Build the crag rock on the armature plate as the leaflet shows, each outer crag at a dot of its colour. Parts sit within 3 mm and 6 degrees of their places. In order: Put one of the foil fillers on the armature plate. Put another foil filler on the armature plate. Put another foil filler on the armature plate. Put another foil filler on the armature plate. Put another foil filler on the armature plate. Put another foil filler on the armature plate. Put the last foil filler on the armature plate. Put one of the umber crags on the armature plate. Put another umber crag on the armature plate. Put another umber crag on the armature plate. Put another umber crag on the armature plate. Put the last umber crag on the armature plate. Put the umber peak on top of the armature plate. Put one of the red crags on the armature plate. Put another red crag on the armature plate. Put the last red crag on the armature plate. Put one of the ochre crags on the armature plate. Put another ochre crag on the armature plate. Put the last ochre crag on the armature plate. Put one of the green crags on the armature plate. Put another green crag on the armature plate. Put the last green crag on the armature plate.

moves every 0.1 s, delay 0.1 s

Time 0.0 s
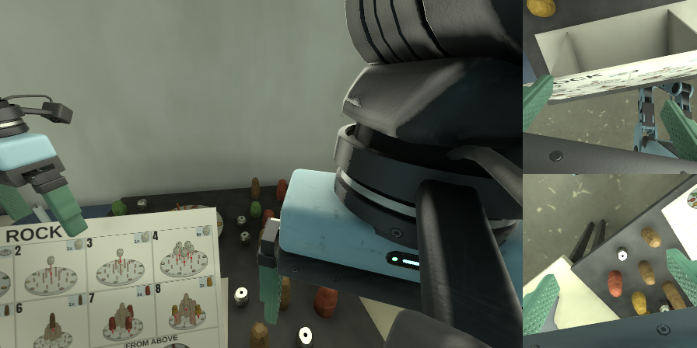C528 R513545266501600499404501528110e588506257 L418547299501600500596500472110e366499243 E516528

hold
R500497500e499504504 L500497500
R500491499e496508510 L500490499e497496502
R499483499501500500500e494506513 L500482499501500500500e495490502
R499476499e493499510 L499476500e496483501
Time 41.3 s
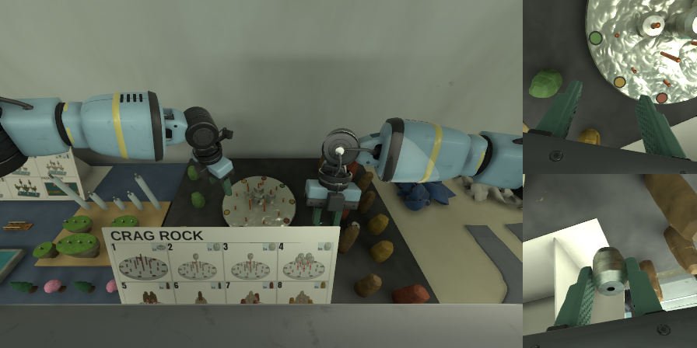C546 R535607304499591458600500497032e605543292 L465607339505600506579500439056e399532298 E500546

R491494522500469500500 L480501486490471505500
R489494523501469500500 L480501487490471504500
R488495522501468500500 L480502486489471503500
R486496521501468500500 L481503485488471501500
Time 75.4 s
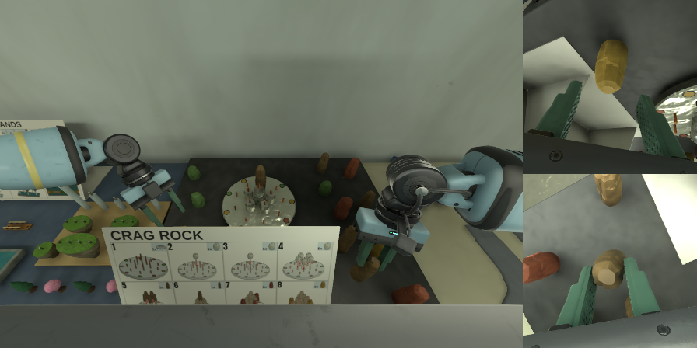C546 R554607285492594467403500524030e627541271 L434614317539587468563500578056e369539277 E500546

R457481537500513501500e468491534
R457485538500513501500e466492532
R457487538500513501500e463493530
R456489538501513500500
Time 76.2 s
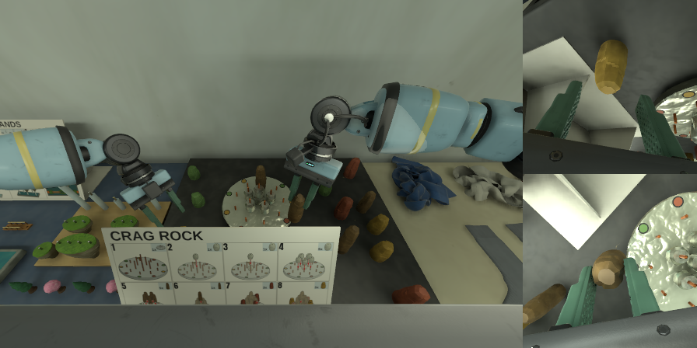C546 R517594318480594471419501558030e595535297 L434614316539587468563500578056e369539277 E500546

R466505530501508500500
R477509522501505500500e473503508
R487511514501503500500
R495507506
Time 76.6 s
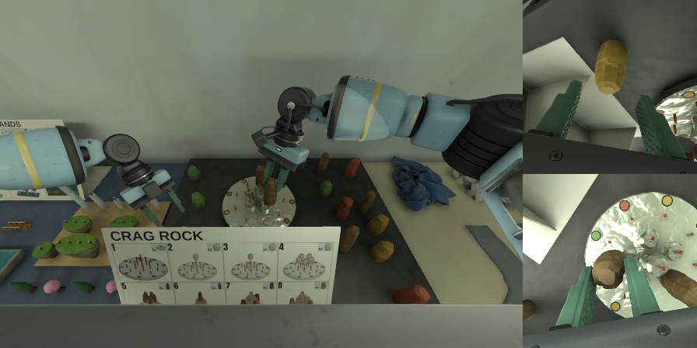C546 R502597331477594475426501567030e578536303 L434614316539587468563500578056e370539276 E500546

R499504501
hold
hold
R498501504
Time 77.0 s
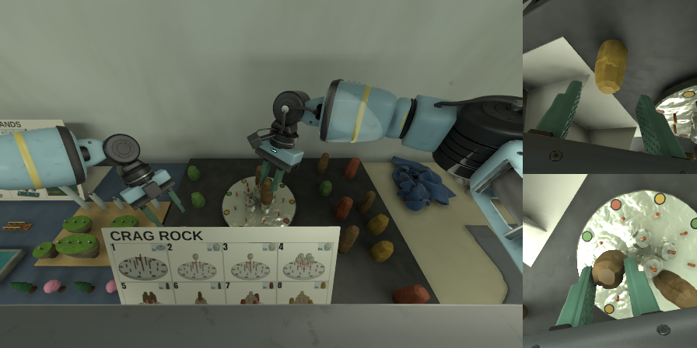C546 R501598332477594475427500568030e577537304 L434614316539587468563500578056e369539277 E500546

R496503507
R496503506
R498503503
R500504501
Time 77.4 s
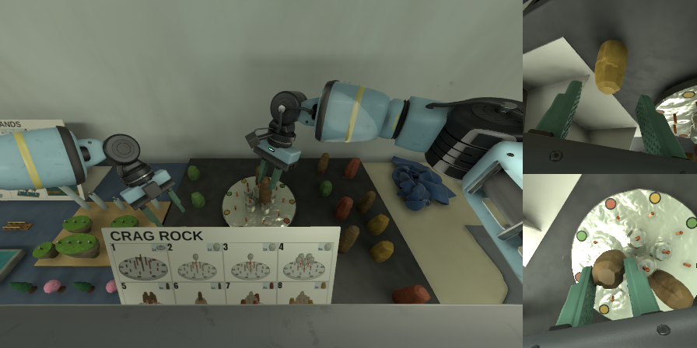C546 R499600334477594475427500568030e575538304 L434614316539587468563500578056e369539276 E500546

R500505500
R500507500
R500508500
R500505501
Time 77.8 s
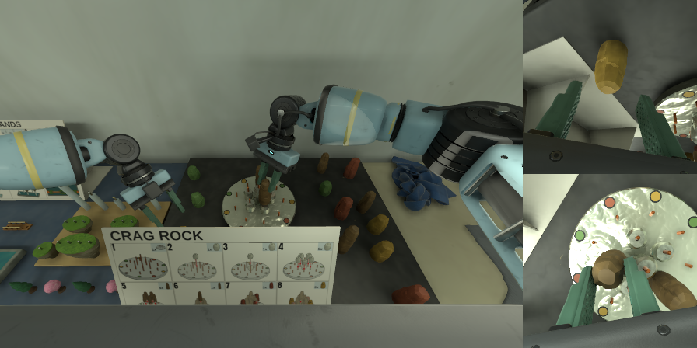C546 R499602334477594475427500568030e575539304 L434614316539587468563500578056e369539277 E500546

R500501501
hold
hold
R500505500
R500509500
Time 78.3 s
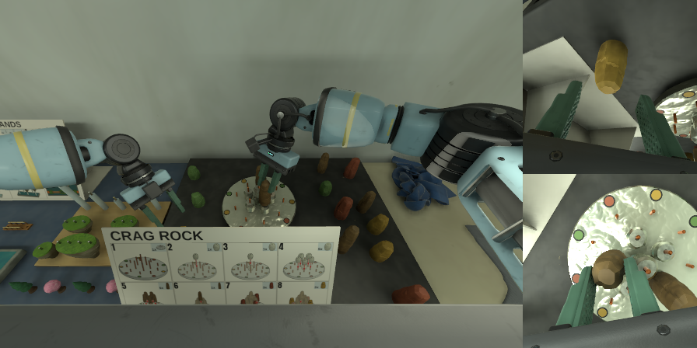C546 R499603334477594475427500568030e574540304 L434614316539587468563500578056e369539277 E500546

R500508500
R500504500500500500510
R500502500500500500505
R500499500
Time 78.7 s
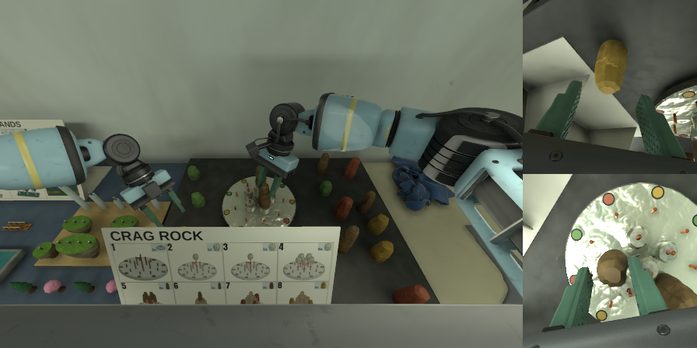C546 R499606334477594475427500568040e574542305 L434614316539587468563500578056e369539277 E500546

R500486500
R502473500500501500500
R510471501501505499500
R520476501501508499515
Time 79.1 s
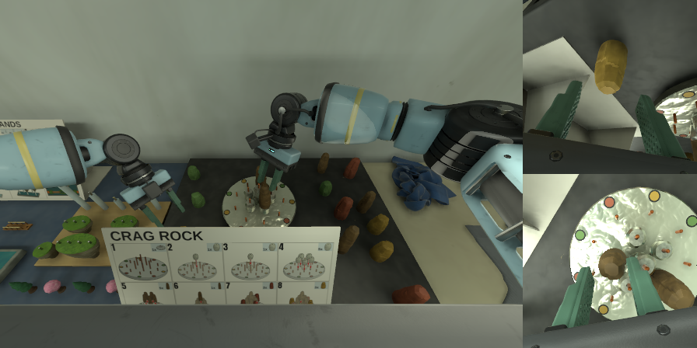C546 R500599335477594476428500569035e575539304 L434614316539587468563500578056e369539276 E500546

R536484503502512498500e533484489
R551492504503517496500e543485484
R559500505504521494500e547489480
R562506505503523494500e545494478
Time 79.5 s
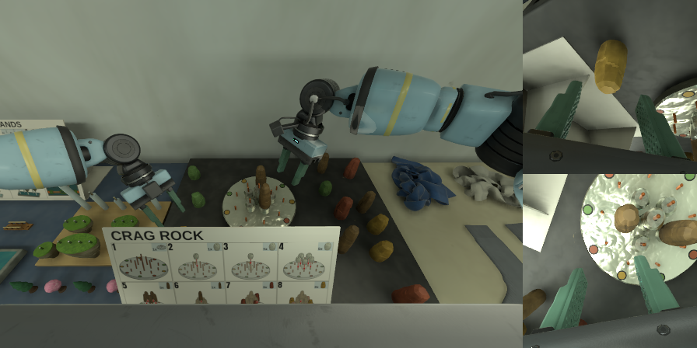C546 R518593336477596485444500583050e589532300 L434614317539587468563500578056e369539277 E500546

R562508506503524493500
R562511506503525492500
R562515505502526492500
R562515504501526492500
